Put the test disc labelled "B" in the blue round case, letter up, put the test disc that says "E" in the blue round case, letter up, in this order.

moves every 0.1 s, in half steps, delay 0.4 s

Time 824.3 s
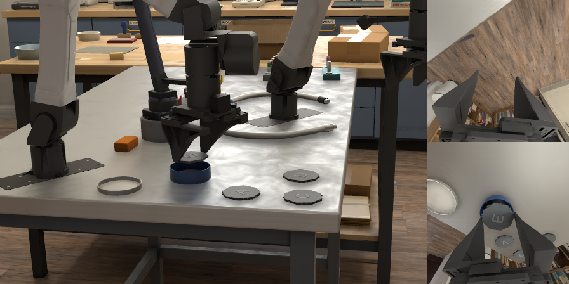C516 R490593552499600501570500572063 L594573591499600500578501563075

R499518498503492505500
R499514498
hold
hold
hold
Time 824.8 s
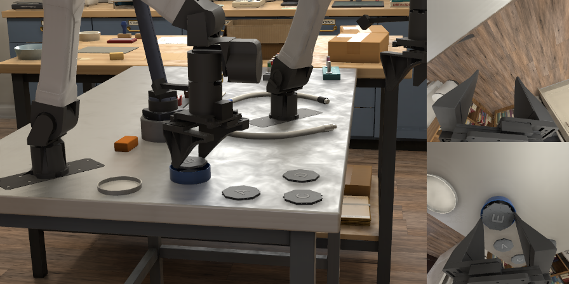C516 R489596551496600502564502576063 L594573591499600500578501563075

R498508499501500502511
hold
hold
hold
R498502499
R500482500501500498500
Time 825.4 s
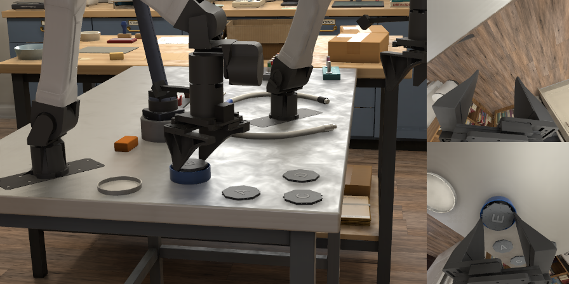C516 R489597551495600502564502577068 L594573591499600500578501562075

R502458499499500496500
R503432497500500494500
R503414497
R494410498
R483414501
R476428504
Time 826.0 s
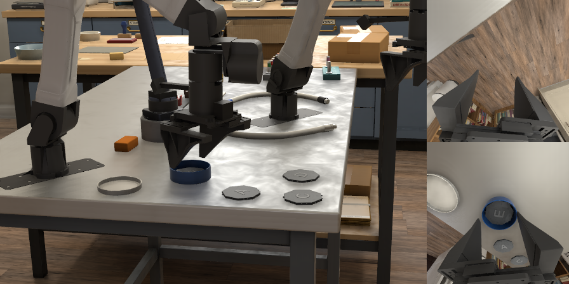C516 R489594551494600502564502577074 L594573591499600500578501563075

R478442504
R487460502
hold
hold
hold
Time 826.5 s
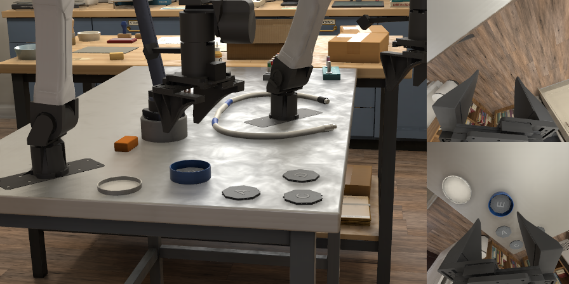C516 R486578551496600502564501577074 L594573591499600500578501563075

hold
hold
hold
hold
hold
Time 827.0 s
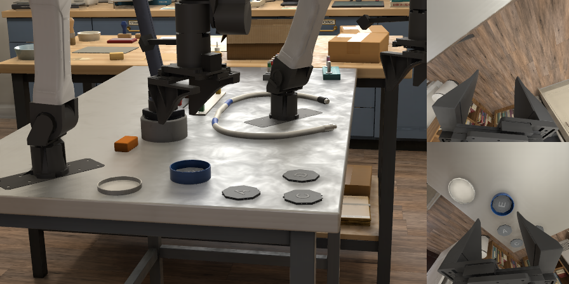C516 R485576551496600502564501577074 L594573591499600500578501563075

hold
hold
hold
hold
hold
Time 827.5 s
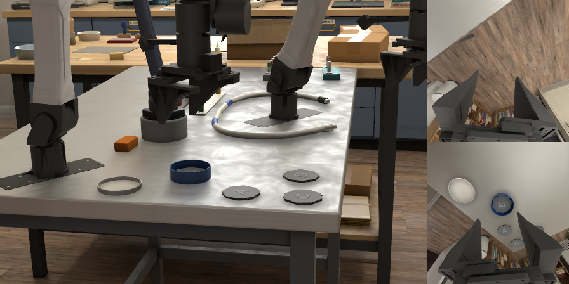C516 R485576551496600502564501577074 L594573591499600500578501563075

done
